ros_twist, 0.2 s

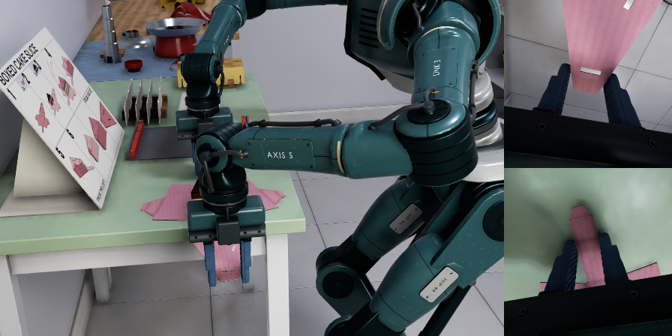R 443 -18 12, 0 0 -100, -99 -15 0, 26. L 384 379 2, 1 0 -100, -99 -14 -1, 39. Base. Camera 322 1264 555, 2 -92 -39, -100 -1 -4

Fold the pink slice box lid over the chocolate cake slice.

right_twist: {linear: {x: 0.013, y: 0.002, z: 0.000}, angular: {x: -0.01, y: 0.01, z: 0.37}}
right_gripper: {position: 0.024}
left_twist: {linear: {x: -0.128, y: -0.026, z: 0.000}, angular: {x: -0.01, y: 0.00, z: 0.35}}
left_gripper: {position: 0.037}
cmd_vel: {linear: {x: 0.000, y: 0.000}, angular: {z: 0.00}}
